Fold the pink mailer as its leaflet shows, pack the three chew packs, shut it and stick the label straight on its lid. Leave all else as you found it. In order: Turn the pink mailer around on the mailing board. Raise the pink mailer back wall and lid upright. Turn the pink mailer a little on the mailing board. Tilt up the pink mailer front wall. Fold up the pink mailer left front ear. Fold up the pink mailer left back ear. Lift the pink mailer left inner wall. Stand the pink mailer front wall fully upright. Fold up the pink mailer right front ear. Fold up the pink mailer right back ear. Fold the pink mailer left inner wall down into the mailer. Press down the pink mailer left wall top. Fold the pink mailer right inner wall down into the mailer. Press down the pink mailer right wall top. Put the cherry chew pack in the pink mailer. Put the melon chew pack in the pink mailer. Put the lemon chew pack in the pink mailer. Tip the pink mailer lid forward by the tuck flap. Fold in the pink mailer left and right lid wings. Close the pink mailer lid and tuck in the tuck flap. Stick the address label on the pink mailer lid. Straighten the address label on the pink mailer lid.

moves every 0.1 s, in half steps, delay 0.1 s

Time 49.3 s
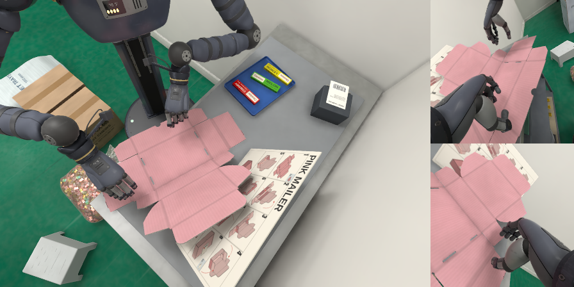C570 R443669276507599488582487444052t515514625i521580625m504582625r488583621l473582611e342632314 L472678334503599487511513599025t516481608i516425609m506456573r490460565l479461559e536655411

R543516534507444507500 L490512504500490497500
R542518535505444509500l500498499 L488514505500490497500
R543518534504444507500t500499500l500502499 L488514505499490499500
R543518534507444507500 L490512504499492499500
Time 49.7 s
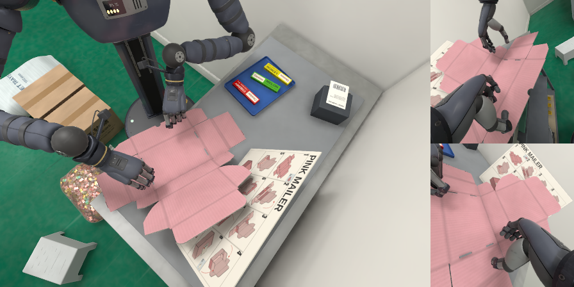C570 R452673284504600495598495481055t515512624i521582625m504582625r488583621l473583610e350632308 L470681335505599487504512599029t516483607i516423608m506456574r490460566l478461559e531658412

R543526534507448507500 L490512504500492497500
R543540534505456506500 L490512504500490497500
R532554527503470503500 L490514504500490497500
R516560515 L488514505501490499500
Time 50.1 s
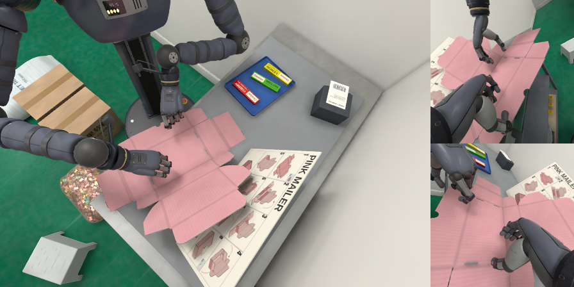C570 R461680291500600500599500517055t515512624i521582625m504582625r488583621l473585609e362635305 L468684335507599487497513599029t516483607i516422608m506456574r490460566l478461559e527661412

R504552504 L488512505500490497500
R499534501500500500500 L488512505500490497500
R500522500 L491510505
R500522500 L497504503500496500500
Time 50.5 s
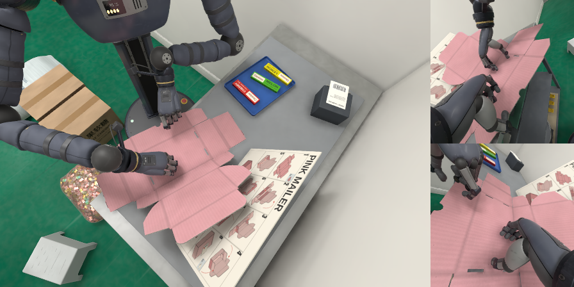C570 R462688292501600500598499520056t515511624i521582625m504582625r488583621l473585609e363638306 L466687336510599488490512599029t516483607i516422608m506456574r490460566l478461559e522664412

R499524501i500501500
R497524500 L500502497500500500500
Rt500502500i500503500
Rt500503500
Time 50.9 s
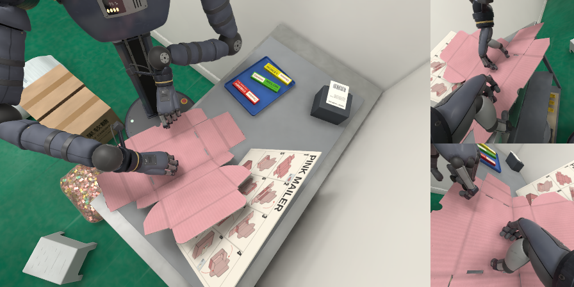C570 R463688292501600500598499520057t515509624i521580625m504581625r488583621l473585609e363638306 L465687337510599488489513599029t516483607i516422608m506456574r490460566l478461559e522664412

Rm500502501 L503500497
Rt500504501i500504501
hold
L505502493
Rt499504500i500505500
Rm501502501
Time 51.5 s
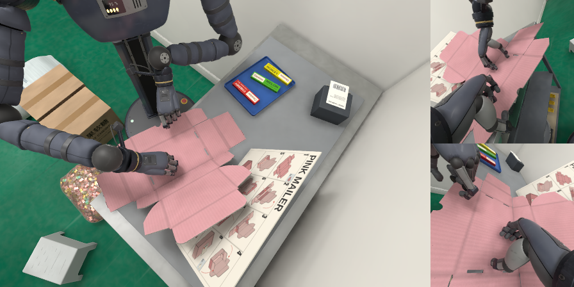C570 R462688292501600499598500520056t515510625i521581626m504582625r488583621l473585609e363638306 L466687337510599488489513599029t516483607i516422608m506456574r490460566l478461559e522664412

Rt499504500 L502500496
hold
Rt499505500 L502502496
L503512495
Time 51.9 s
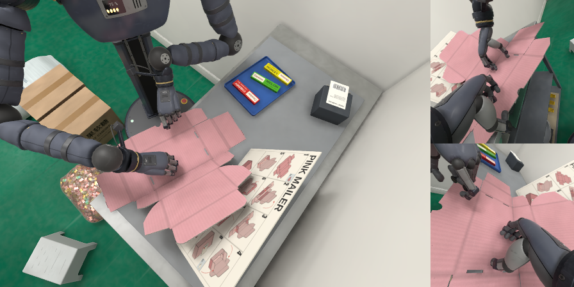C570 R463688292501600499598500519058t516510625i521584625m505582625r488583621l473585609e363638306 L466687337510599488489513599029t516483607i516422608m506456574r490460566l478461559e522664412

Rm500502501 L503522495
Rt498506500 L503530495
Ri500500501 L505530493
Rm499502501 L506522489e507496496
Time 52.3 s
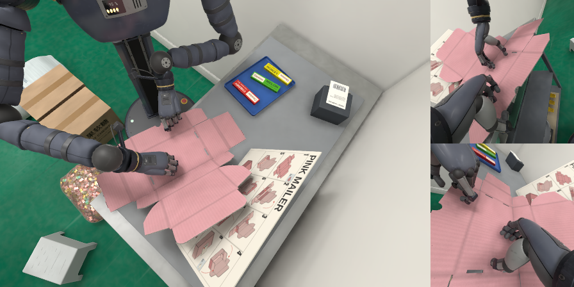C570 R463688292501600499598500519058t516510625i521584626m504582625r488583621l473585609e363638306 L466692336510599488489513599029t516483607i516422608m506456574r490460566l478461559e522664414

Rt498505500i500501500 L510508484
Rt500506500i500498500m500499500 L511502482
Rt500511499i500495499m500498499 L510500484
Rt501516498i500492499m500496499 L506498489
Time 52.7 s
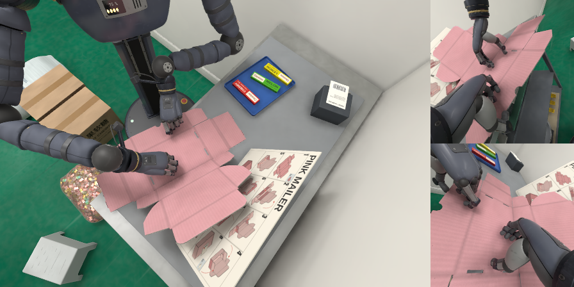C570 R463688292501600499598499519058t515510624i521584626m504582625r488583621l473585609e363638306 L467693334510599488490513599030t517484607i516422608m506456574r490460566l478461559e524663412

Rt501515499i500493500 L505494493
Rt501513499i500494500m500499500 L505488493490500498500
Rt500507500m500501500 L504480496479500497500t499498499
Rt500502500i500496500m500502501 L504474496473500500500
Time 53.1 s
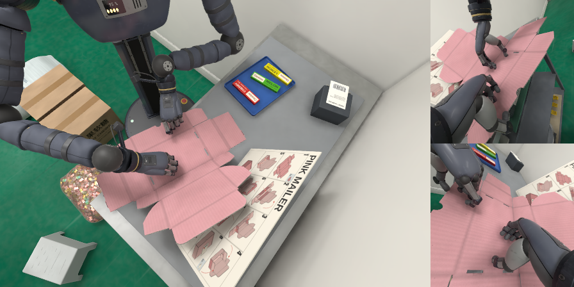C570 R463688292501600500598499520049t515517624i521582625m504579625r488583621l473585609e363638306 L468691333511598481490520597031t517485607i516422608m506456574r490460566l478461559e524663414

Rt500500501i500497500 L503470495472502501500t498497499
Rt500499500i500498500m500502500 L505470493470502502500
Rt500498500m500502500 L505470493471502504500t498497498
Ri501499500 L505478493480502502500
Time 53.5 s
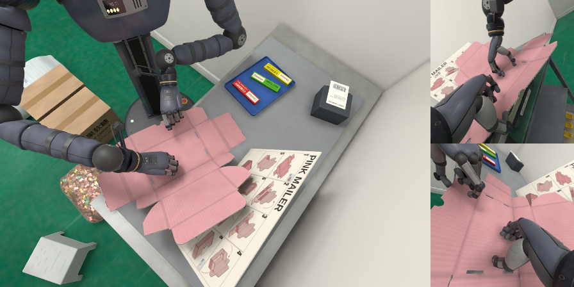C570 R463688292501600499598499520051t515516624i520582625m504581625r488583621l473585609e364638306 L468685333509592462490539592030t516485608i516422608m506456574r490460566l478461559e527662421

Lt498496498
Rt500498501i501500500 Lt498497498
hold
Rt499497501 L503496492t498497498
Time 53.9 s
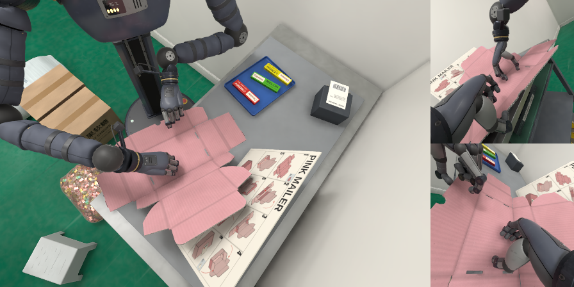C570 R463688292501600499598499519051t516516624i521582625m504581625r488583621l473585609e364638306 L468684333509590458491542590029t516484607i516422608m506456574r490460566l478461559e527662422

R493524501 L507482483498500504500
L513462475498502507500e520486480
L518456466498504507500e524484470
L521460460500502503500t499498498e519486467
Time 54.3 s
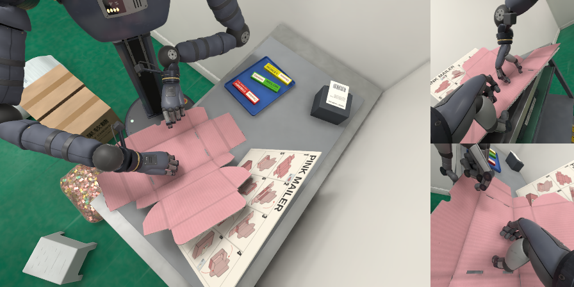C570 R463688292501600499598500519051t515516624i521582625m504581625r488583621l473585609e364638306 L470678329505590457490543590028t515483607i516422608m506456574r490460566l478461559e530659418

L525472456e515488468
L529482451t500499498e515486468
L530496449
L529508448t500500499
